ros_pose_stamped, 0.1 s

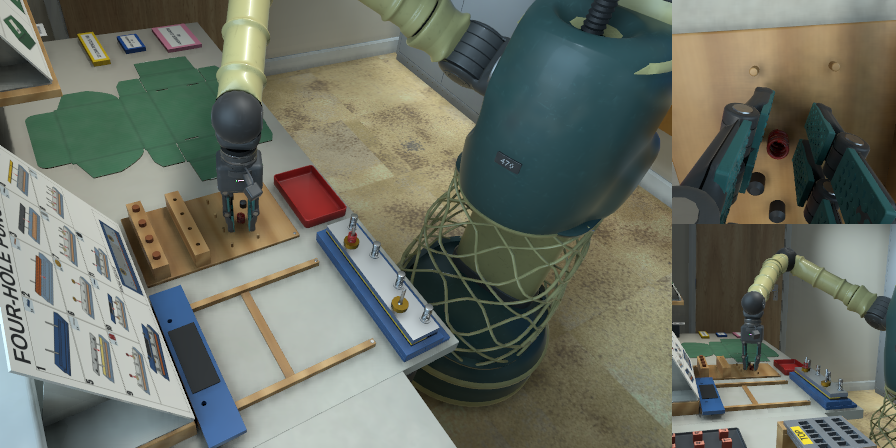R 698 -289 36, 0 0 -100, 82 -57 0, 27. Base. Camera 1132 301 756, -55 -45 -70, -70 71 11
pose: {position: {x: 0.6979, y: -0.2891, z: 0.0364}, orientation: {x: 0.887, y: 0.462, z: 0.002, w: 0.000}}
gripper: {position: 0.0272}
base: {forward: 0.0000, left: 0.0000, turn_left: 0.000}

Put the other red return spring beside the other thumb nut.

pose: {position: {x: 0.6976, y: -0.2887, z: 0.0370}, orientation: {x: 0.887, y: 0.462, z: -0.002, w: 0.000}}
gripper: {position: 0.0072}
base: {forward: -0.0001, left: 0.0001, turn_left: 0.000}
